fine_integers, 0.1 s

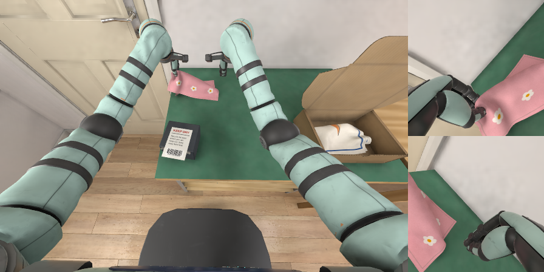R 706 -70 117, 1 -1 -100, 100 -1 1, 0, tips 13 39 103, 21 40 105, 4 39 104. L 706 130 116, 1 1 -100, -100 1 -1, 0, tips 14 -37 102, 18 -47 105, 4 -43 105. Base. Camera 189 2 482, 50 1 -86, 2 -100 0
70644,-7020,11747,22188,22071,44,0,1280,3925,10261,2095,4008,10473,374,3926,10388,70642,13016,11617,-22012,22244,-6,0,1411,-3689,10205,1822,-4739,10477,367,-4331,10495,0,0,0

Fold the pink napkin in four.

68638,-4209,12872,22280,22160,28,0,1380,4825,9861,1695,3308,10173,374,3726,10288,68633,15892,12834,-22195,22229,-64,0,1440,-4509,9928,1721,-3825,10098,412,-3846,10276,-1,7,1
